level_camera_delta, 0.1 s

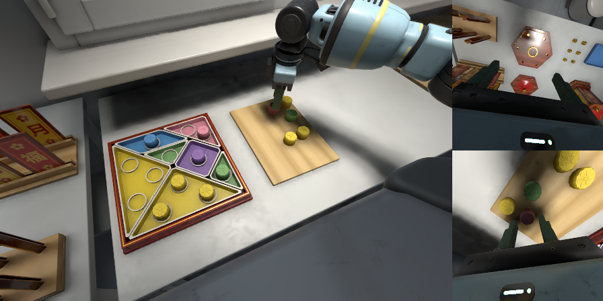R 146 396 460, 1 100 0, -21 0 -98, 43. L -618 148 -51, 0 100 0, -92 0 -39, 110. Base. Head -23 55. Camera 455, 0 82 57, 100 0 0

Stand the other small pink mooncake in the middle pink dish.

R499512501 L500500500 B500500500 E500500
